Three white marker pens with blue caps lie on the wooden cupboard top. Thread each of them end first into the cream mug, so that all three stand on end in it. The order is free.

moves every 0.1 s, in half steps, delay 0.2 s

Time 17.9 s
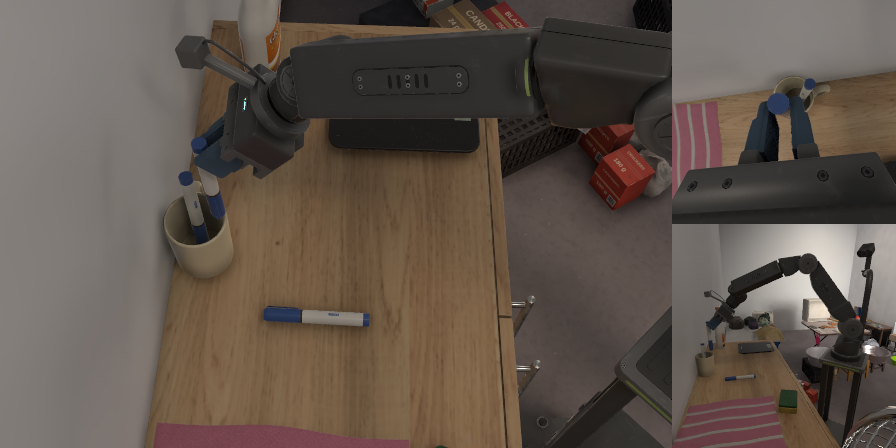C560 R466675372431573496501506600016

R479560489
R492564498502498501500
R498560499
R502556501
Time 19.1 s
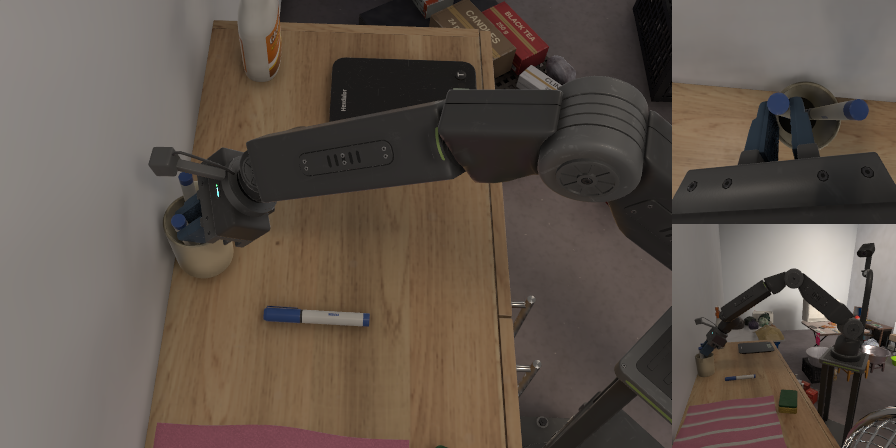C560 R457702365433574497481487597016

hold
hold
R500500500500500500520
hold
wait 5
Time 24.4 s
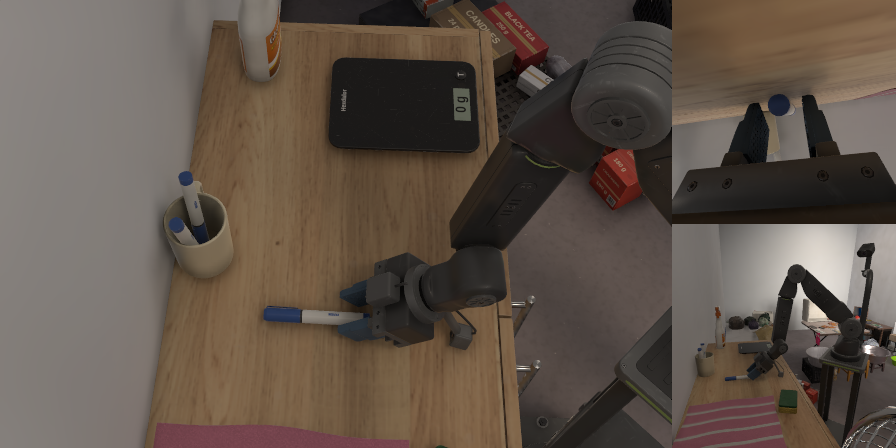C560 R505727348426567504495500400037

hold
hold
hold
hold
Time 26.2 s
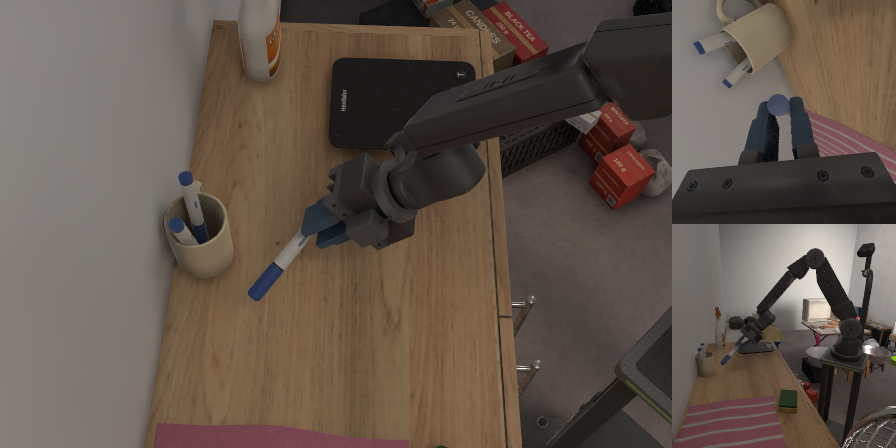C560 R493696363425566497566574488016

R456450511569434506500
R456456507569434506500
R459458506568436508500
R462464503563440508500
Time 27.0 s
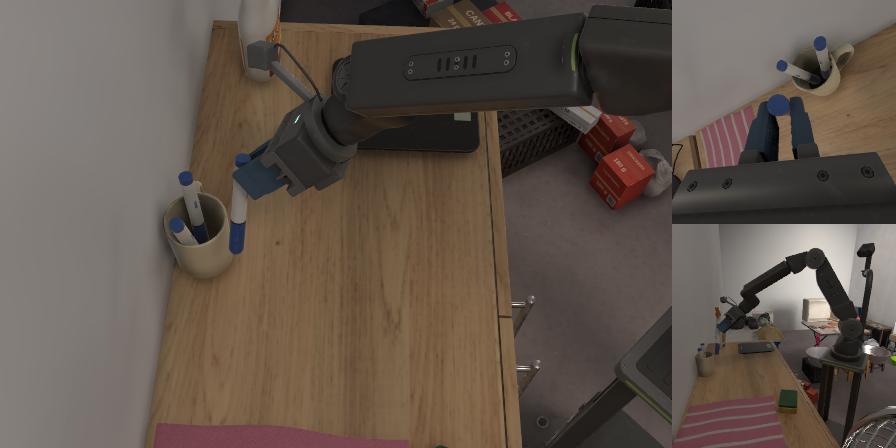C560 R476677367425565491519534592016

hold
hold
R489498503512490504500
R478496509524478506500
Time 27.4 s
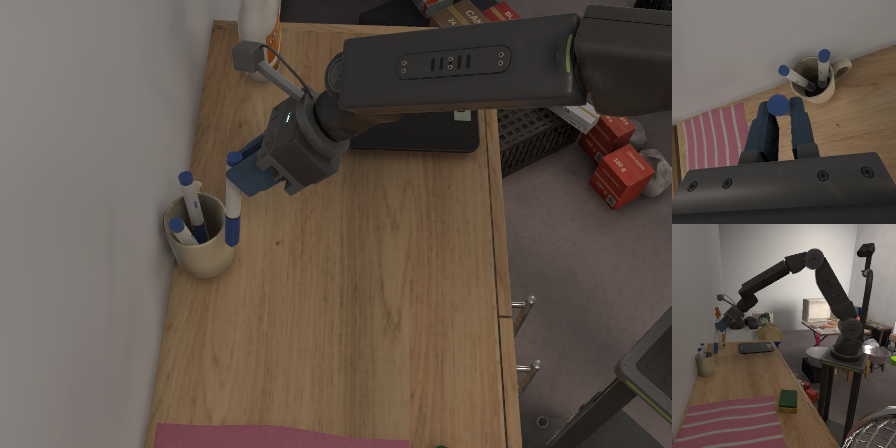C560 R475676367425565491512527596016

R463506515539462507500
R457522518546456506500
R465542516534470504500
R479558510514488503500
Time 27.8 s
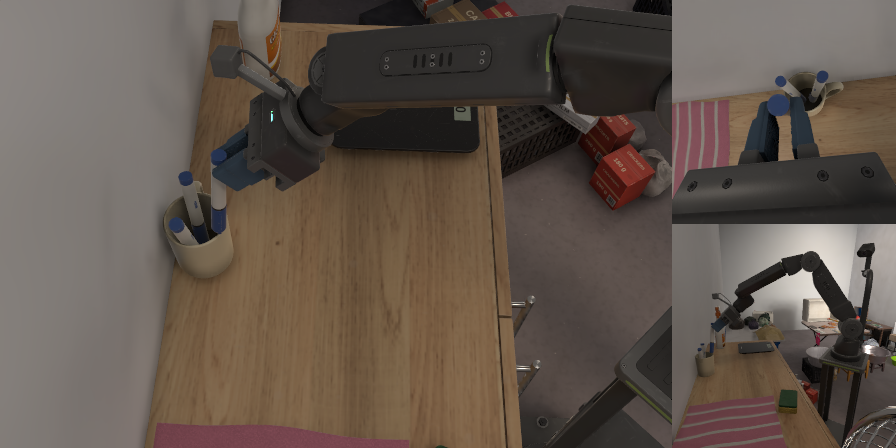C560 R469677369425565489492507599016

R493566505
R498564504
R502556501
R501550498
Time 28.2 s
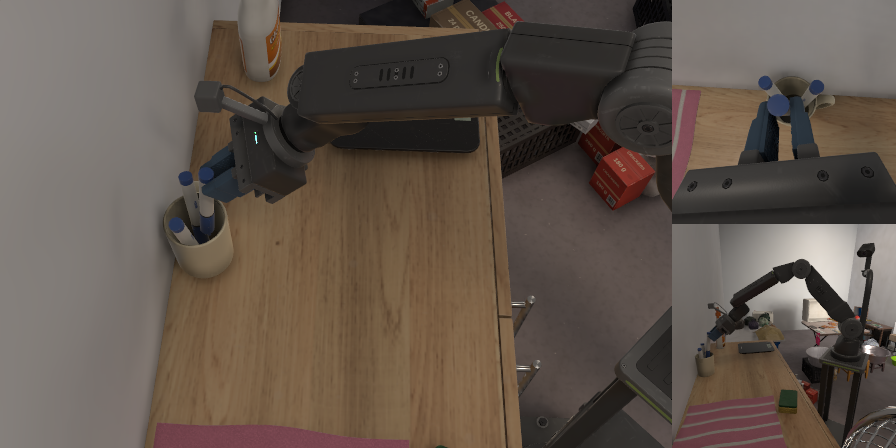C560 R465689371424565489482496598016

R501542498
R500536500
R500526500
R500520500
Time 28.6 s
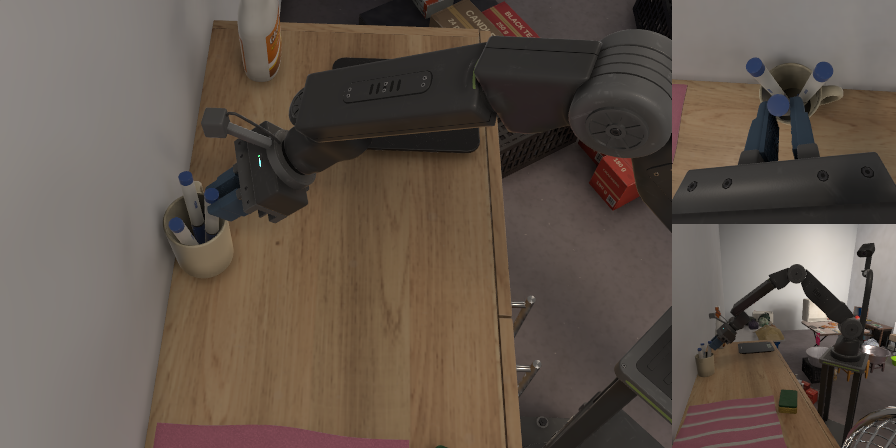C560 R465699371424565489482496598016

R500510500
hold
hold
R500500500500500500520
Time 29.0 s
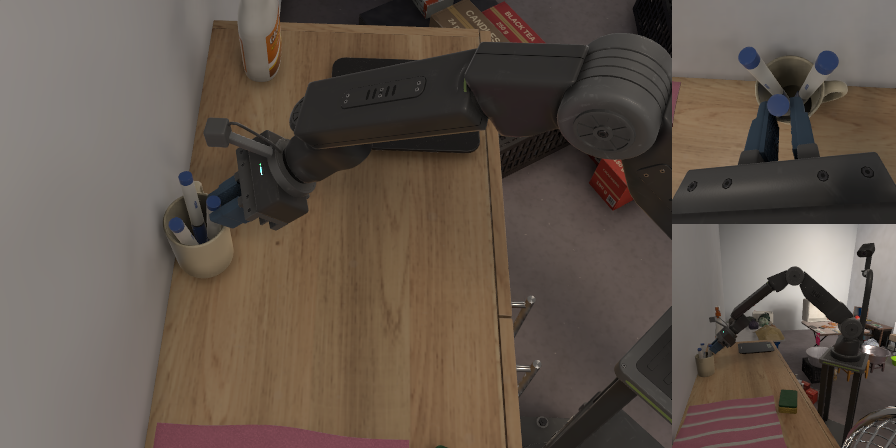C560 R465702371424565489483496598016

hold
hold
hold
hold
hold
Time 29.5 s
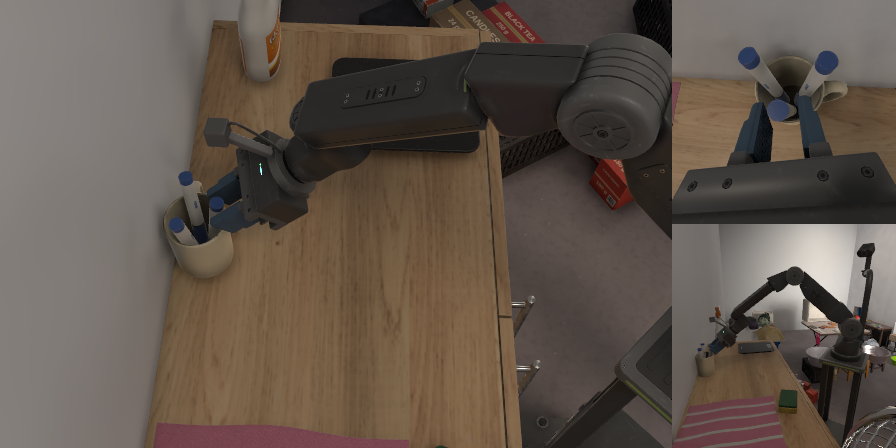C560 R465702371424565489483496598033

R502500501
R513494502
R525486504
R552474509
R575462511500500500540
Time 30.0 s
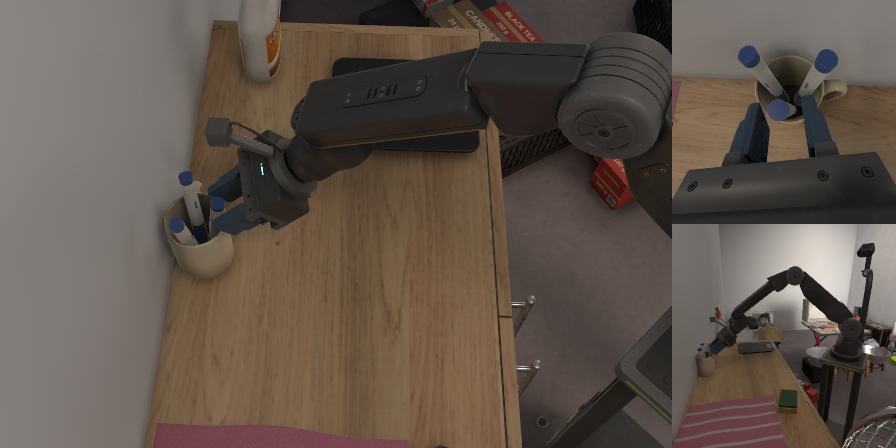C560 R466702371424565489482496598036

R590452512500500500540
R592452513500500500540
R575462511500500500540
R551474506498500499540
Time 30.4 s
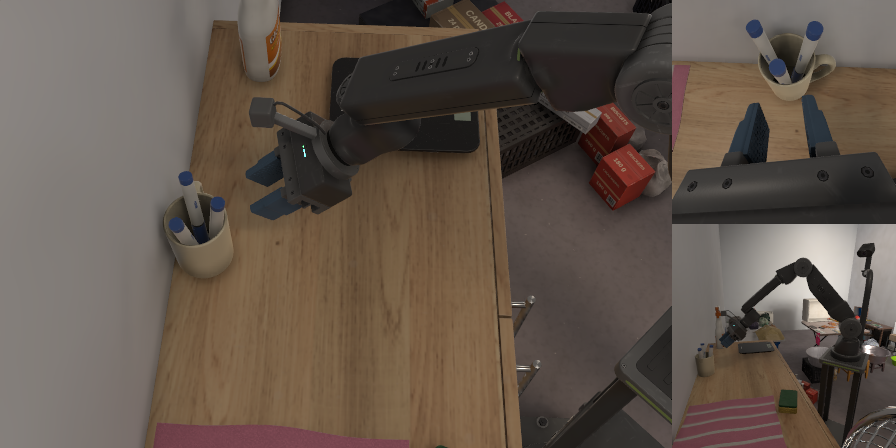C560 R478696373424564489483496598036

R526488502499498497535
hold
R500500500500500500500
hold
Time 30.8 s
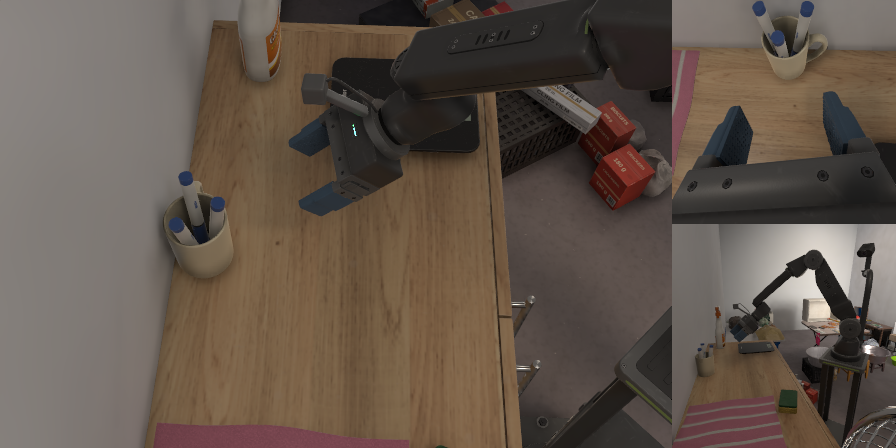C560 R492689375425565489482496598077

hold
hold
hold
hold
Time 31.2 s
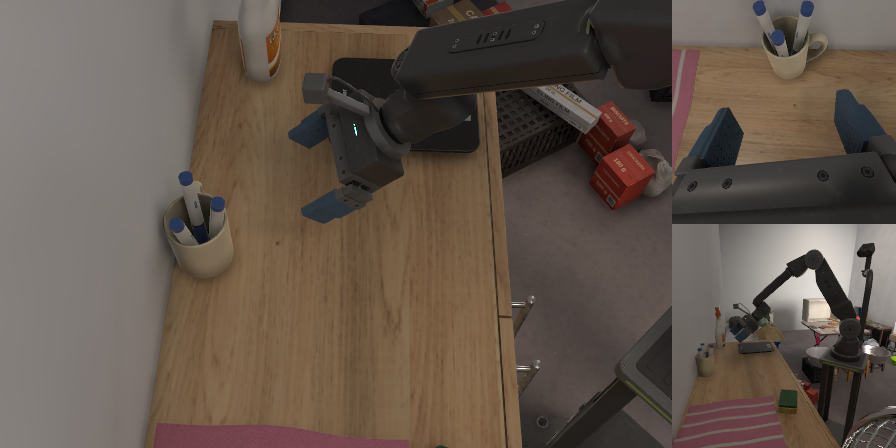C560 R492689375425565489482496598094

hold
hold
hold
hold
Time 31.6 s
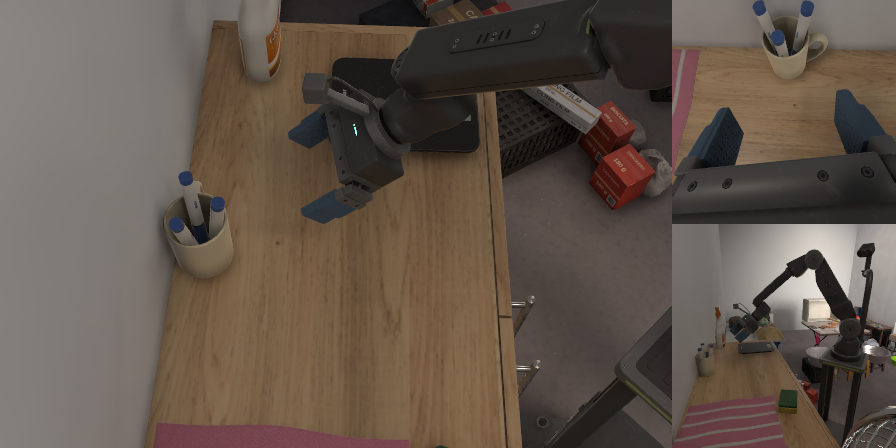C560 R492689375425565489482496598094

hold
hold
hold
hold
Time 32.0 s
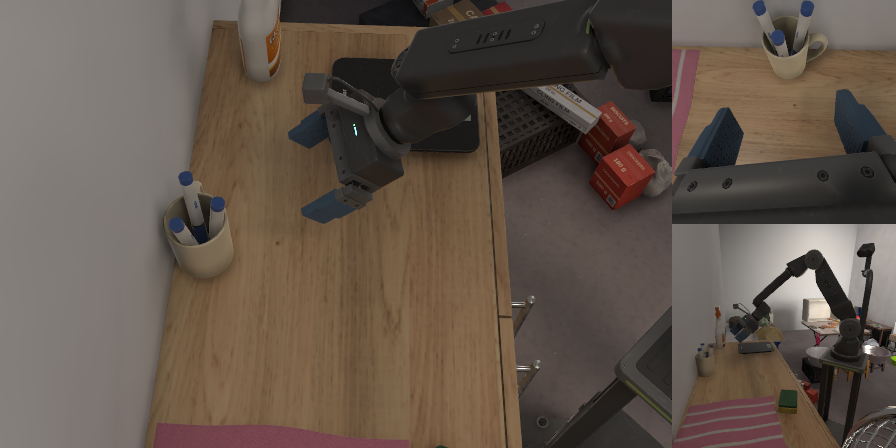C560 R492689375425565489482496598094

done
